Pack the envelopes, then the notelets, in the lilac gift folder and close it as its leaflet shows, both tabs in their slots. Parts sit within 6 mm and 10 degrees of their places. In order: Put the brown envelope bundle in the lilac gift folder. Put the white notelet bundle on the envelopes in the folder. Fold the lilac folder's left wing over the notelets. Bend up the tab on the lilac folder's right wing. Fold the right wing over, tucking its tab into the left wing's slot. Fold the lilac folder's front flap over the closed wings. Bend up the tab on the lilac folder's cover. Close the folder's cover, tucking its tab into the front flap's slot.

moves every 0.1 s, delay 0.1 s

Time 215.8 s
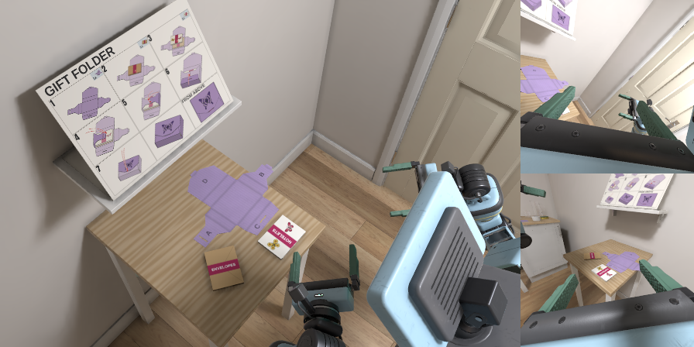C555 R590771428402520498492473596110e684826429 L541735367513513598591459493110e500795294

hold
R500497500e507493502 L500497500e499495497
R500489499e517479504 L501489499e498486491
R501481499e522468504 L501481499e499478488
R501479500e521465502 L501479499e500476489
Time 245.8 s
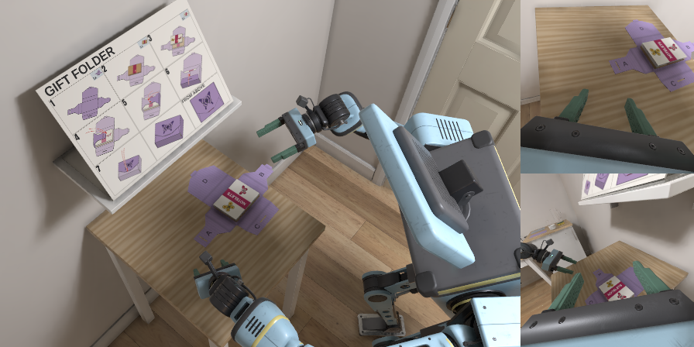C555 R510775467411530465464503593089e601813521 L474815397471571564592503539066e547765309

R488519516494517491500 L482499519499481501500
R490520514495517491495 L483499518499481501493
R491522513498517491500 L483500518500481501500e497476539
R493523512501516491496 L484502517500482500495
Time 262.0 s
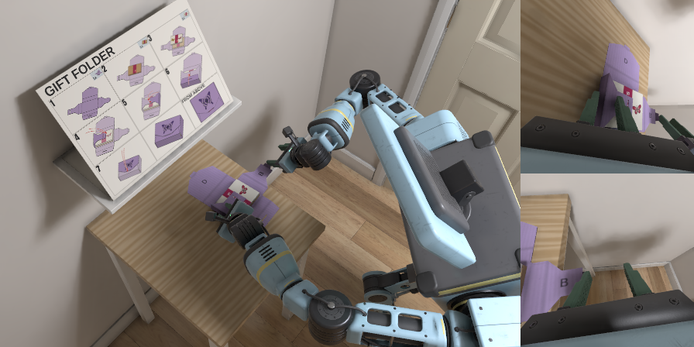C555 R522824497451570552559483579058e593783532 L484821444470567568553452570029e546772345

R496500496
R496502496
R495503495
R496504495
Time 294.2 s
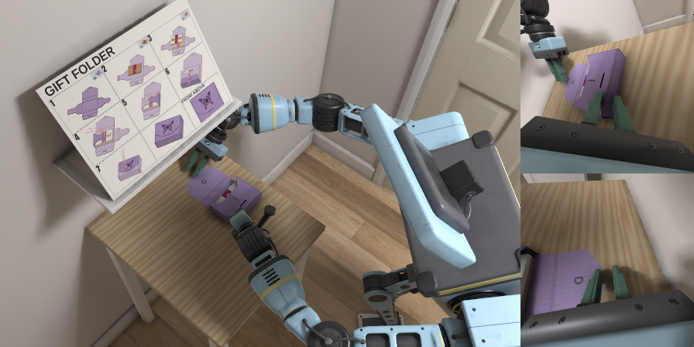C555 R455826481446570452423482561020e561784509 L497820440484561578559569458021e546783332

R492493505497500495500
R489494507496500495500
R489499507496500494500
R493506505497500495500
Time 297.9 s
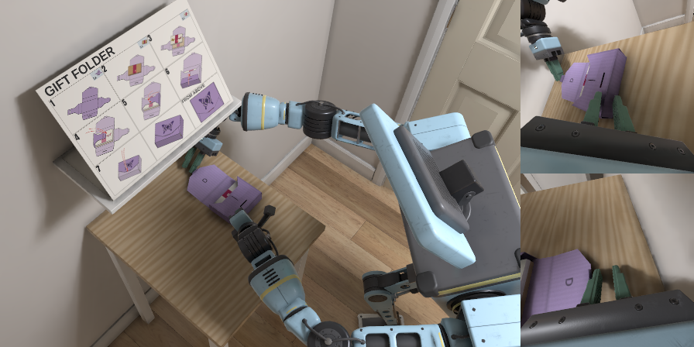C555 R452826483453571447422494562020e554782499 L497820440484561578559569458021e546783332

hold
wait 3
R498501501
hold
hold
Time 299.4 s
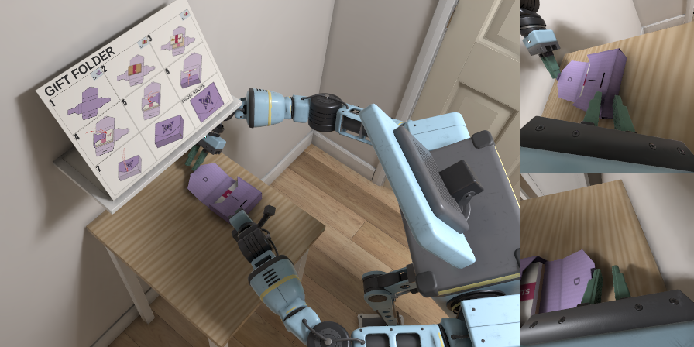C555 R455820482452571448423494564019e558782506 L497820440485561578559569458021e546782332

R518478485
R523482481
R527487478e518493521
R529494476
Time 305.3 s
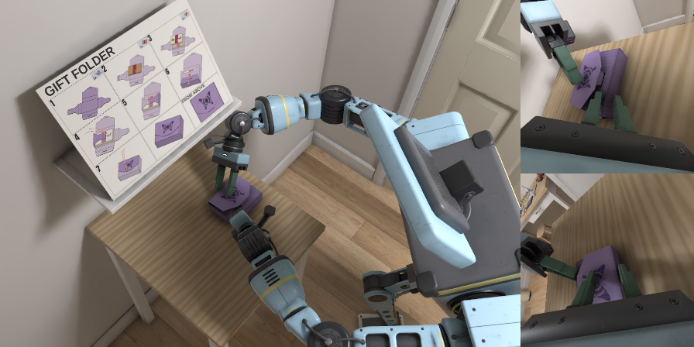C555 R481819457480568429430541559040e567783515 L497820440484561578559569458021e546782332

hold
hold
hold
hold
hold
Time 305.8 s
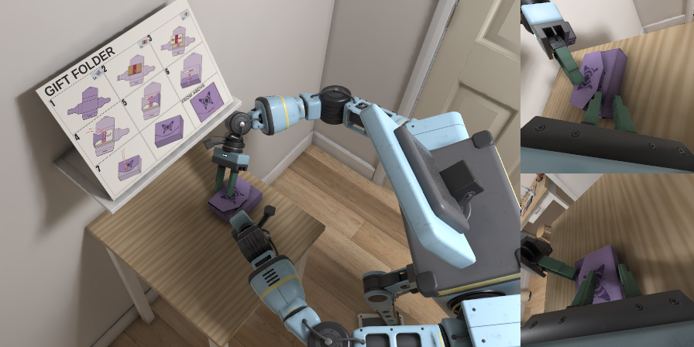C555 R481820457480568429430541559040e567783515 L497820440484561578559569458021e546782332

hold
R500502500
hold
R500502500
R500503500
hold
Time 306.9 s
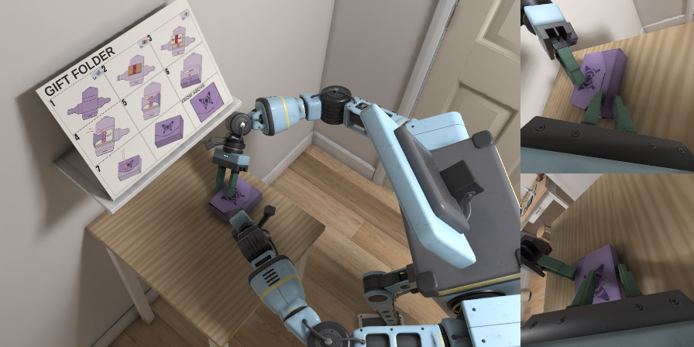C555 R482820457480568429430541559040e567783515 L497820440484561578559569458021e546782332

R498496501500501500508 L499503500498500498505
R498496501500500500500 L499500499
R499496500 L500495500499499499504
R499492500 L502489499
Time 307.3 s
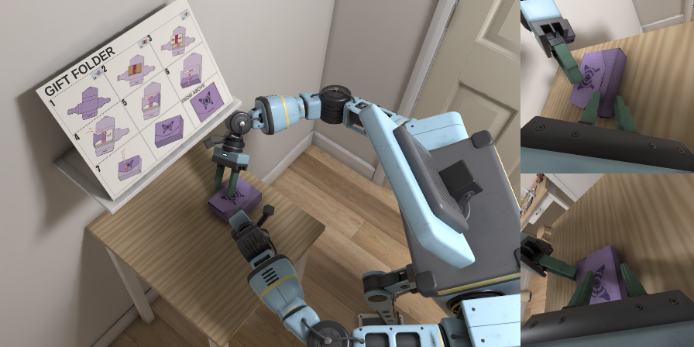C555 R481819457480568429431541559048e567783515 L497820440485562577560567457030e546782332

R499486502500500500510 L503483497499500499513
R499479507 L502476492
R500473513500500500512 L501472486500500500527
R503470521 L499470477
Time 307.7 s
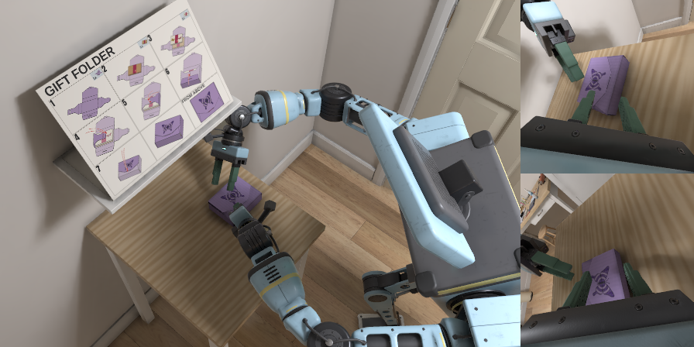C555 R481812459479568429431541559065e567780516 L497811437485563576561567457050e545777329

R506472525 L497472473
R505483518 L497483482
L499495494
hold
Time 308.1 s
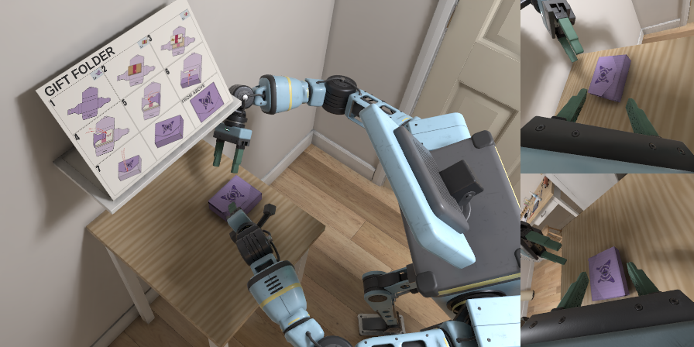C555 R483802467479568429431541559070e569776519 L497802429485563576560567457070e545772321

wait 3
R500500500
hold
R501499500
hold
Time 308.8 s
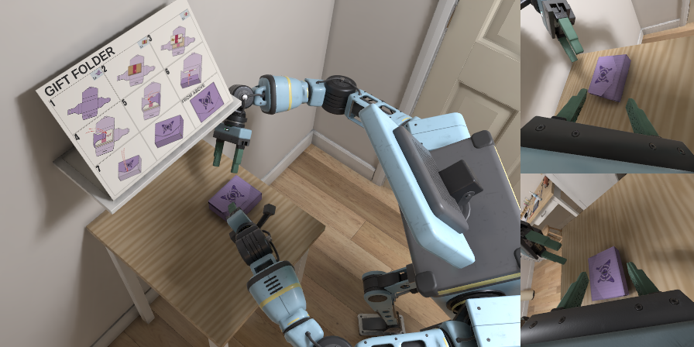C555 R483802467480568429431541559070e569776519 L496802429485563576560567457070e545772321

hold
hold
hold
hold
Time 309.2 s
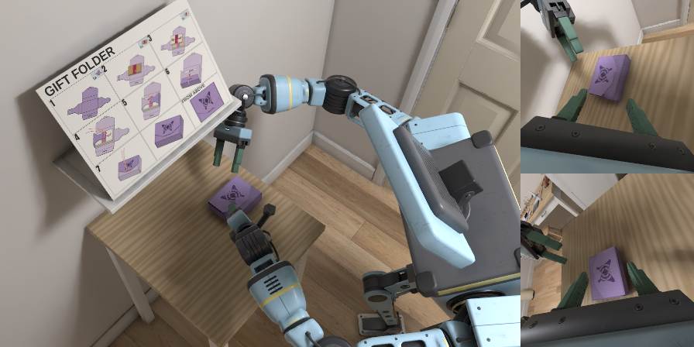C555 R483802467479568429431541559070e570776519 L496802429485563576560567457070e545772321

hold
hold
hold
hold
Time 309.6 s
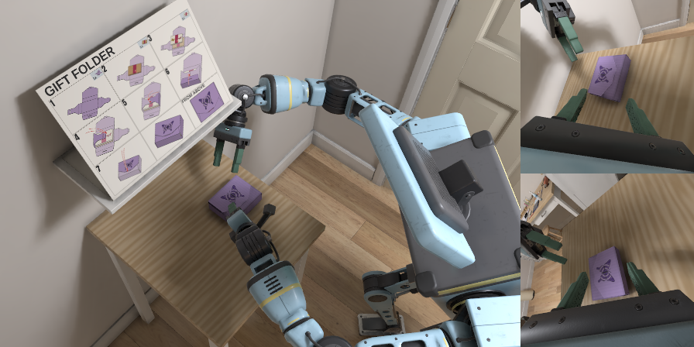C555 R483802467479568429431541559070e569776519 L496802429485563576560567457070e545772321

done
